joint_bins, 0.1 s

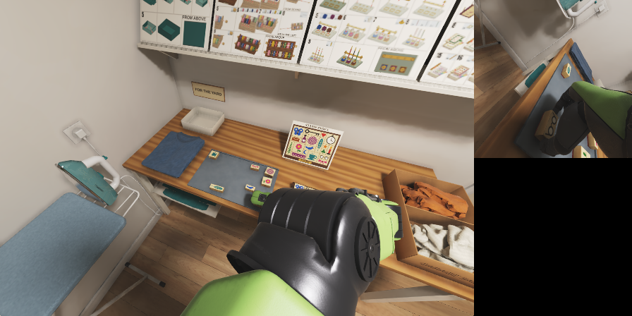R joints -41 44 93 -13 17, 256 -441 33, 10 -36 -93, 96 28 0, 31, tips 15 15 124, 15 79 125, 6 43 74, -10 40 66. Torso joints 855. Base. Head -52 49. Camera 99 -62 828, 41 -52 -75, -78 -62 0

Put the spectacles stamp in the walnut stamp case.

125 132 132 126 132 76 128 129 128 128 128 128 128 128 128 128 128 128 128 128 128 128 128 128
